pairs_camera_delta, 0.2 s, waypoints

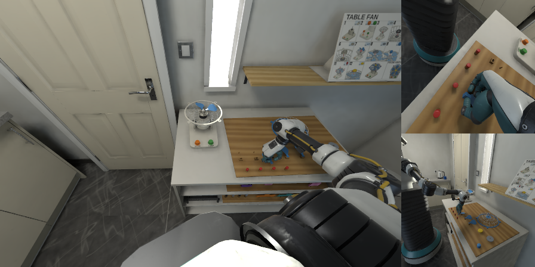R 387 150 776, 36 68 64, -93 31 19, 7, tips 17 32 106, 18 63 108, 6 44 74, -10 40 66, -22 39 59. Base. Head -26 47. Camera 705, 0 -67 -74

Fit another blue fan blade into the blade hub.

position x=-1 y=+11 z=+11 rotation rx=+0.1 ry=+0.0 rz=-0.1 grip=+1 thumb thumb_x=+0 thumb_y=+0 thumb_z=+0 index index_x=+0 index_y=+0 index_z=+0 middle middle_x=+0 middle_y=+0 middle_z=+0 ring ring_x=+0 ring_y=+0 ring_z=+0 little little_x=+0 little_y=+0 little_z=+0 | base forward=+0 left=+0 turn_left=+0.0
